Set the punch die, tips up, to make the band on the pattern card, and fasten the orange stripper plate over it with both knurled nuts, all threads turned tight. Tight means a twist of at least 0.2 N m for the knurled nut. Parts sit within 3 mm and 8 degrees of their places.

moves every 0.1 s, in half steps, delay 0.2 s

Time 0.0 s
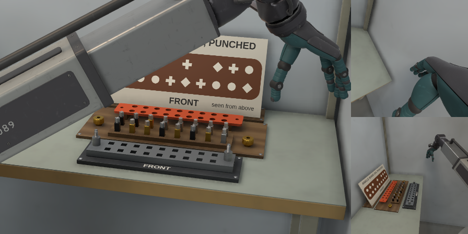C524 R559592482501600500595499530093t515490622i521603619m504605623r487605619l472601598e512554463

R502500499
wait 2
R500502500e498500500
Re498498500
hold
R502502499e500498500
Re498498500
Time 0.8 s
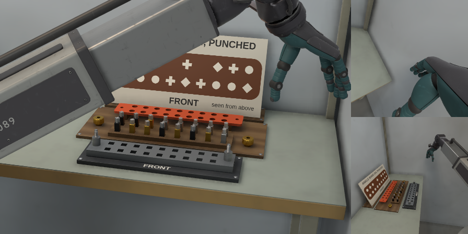C524 R559592482500600500595499530093t515490622i521603619m504605623r487605619l472601598e512554463

Re500496498
Re499496498
Re499494498
R500502498e496496499
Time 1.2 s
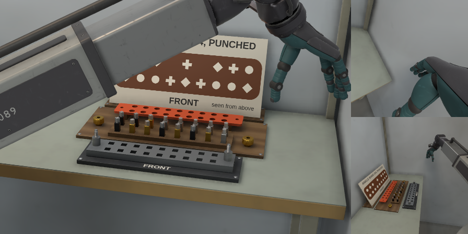C524 R559592482500600500595499530093t515490622i521603619m504605623r487605619l472601598e511553463

Re496496499
Re498496500
Re498494500
Re498494500
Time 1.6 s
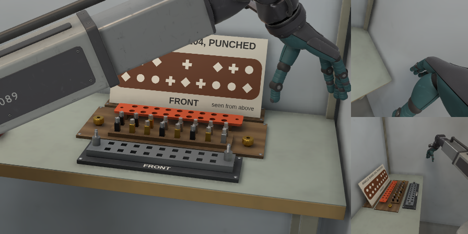C524 R559593482501600500595499530093t515490622i521603619m504605623r487605619l472601598e511553463

Re498494500
Re498492500
Re498494500
Re496492499
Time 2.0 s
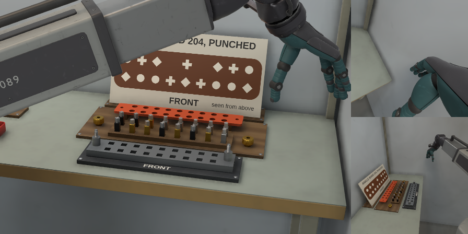C524 R559593482500600500595500530093t515490622i521603619m504605623r487605619l472601598e511551463

Re498494500
Re498492500
R500498500e498492500
Re498492500
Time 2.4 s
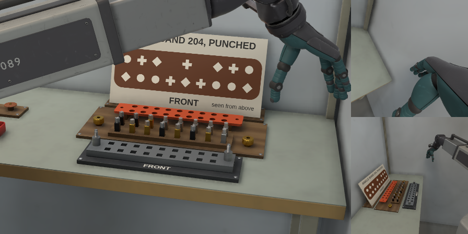C524 R559593482500600500595500530093t515490622i521603619m504605623r487605619l472601598e510550463

R500500498e498496500
Re498496500
Re500496500
hold
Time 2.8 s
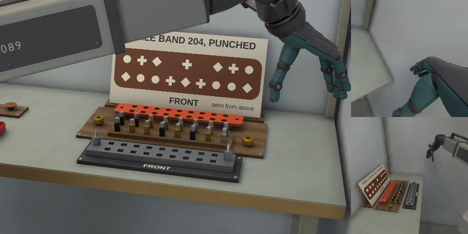C524 R559593482500600500595499530093t515490622i521603619m504605623r487605619l472601598e510548463

Re500498500
hold
hold
hold
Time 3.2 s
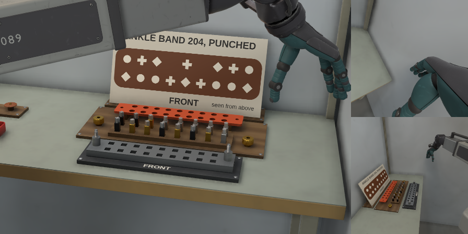C524 R559592482501600500595499530093t515490622i521603619m504605623r487605619l472601598e509548462

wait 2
Ri499500500m500496501r500499500
Ri497500500m500479500r500485503l500495503
Ri496500500m501449487r500456498l502473507
Ri496500500m502443471r503435474l506447497
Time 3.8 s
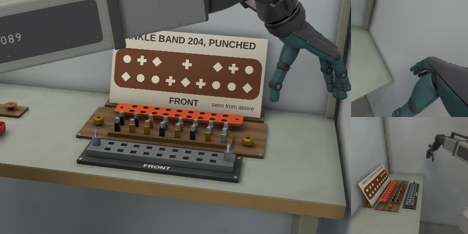C524 R559592482501600500595499530093t515490622i521603619m504602623r487604620l472601599e509547462

Ri497500500m502459470r504446459l509442475
Rr503473467l507462469
Rm501494492r501495484l505484475
Rm500496493r500498496l502495489
